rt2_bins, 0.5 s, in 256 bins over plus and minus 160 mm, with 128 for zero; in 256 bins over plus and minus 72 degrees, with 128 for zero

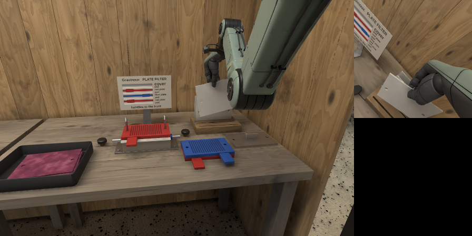R 315 -635 1072, -7 -12 -99, 60 -80 5, 0, tips 19 47 148, 27 64 150, 5 64 149, -16 64 144. Base. Camera 158 280 1261, 32 -87 -37, -94 -35 0

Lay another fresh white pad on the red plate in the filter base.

0 152 179 135 121 166 174 255 128 128 128 128 128 128 128 128 128 128 128 128 128 128 128
